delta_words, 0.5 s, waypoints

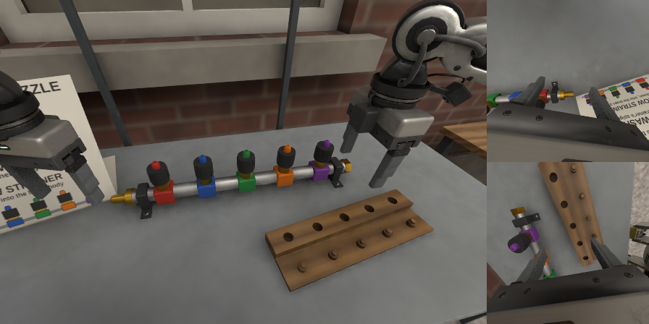R 215 255 296, 0 100 0, 18 1 -98, 85. L -276 255 223, 0 100 0, -99 0 13, 85. Base. Camera 1247, 0 65 76, 100 0 0

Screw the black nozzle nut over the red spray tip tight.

done
